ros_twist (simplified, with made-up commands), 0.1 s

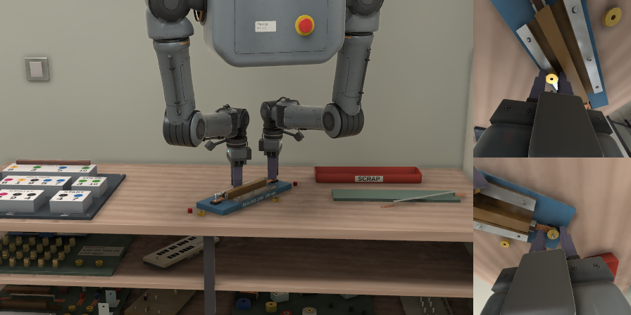R 440 -139 52, 0 0 -100, 91 -41 0, 32. L 390 -4 45, 0 0 -100, -100 6 0, 27. Base. Camera -1661 488 713, 94 -23 -27, -24 -97 -1

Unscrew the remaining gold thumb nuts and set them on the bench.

right_twist: {linear: {x: -0.008, y: 0.006, z: -0.004}, angular: {x: 0.00, y: 0.00, z: 0.00}}
right_gripper: {position: 0.032}
left_twist: {linear: {x: 0.000, y: 0.000, z: 0.000}, angular: {x: 0.00, y: 0.00, z: 0.00}}
left_gripper: {position: 0.027}
cmd_vel: {linear: {x: 0.000, y: 0.000}, angular: {z: 0.00}}
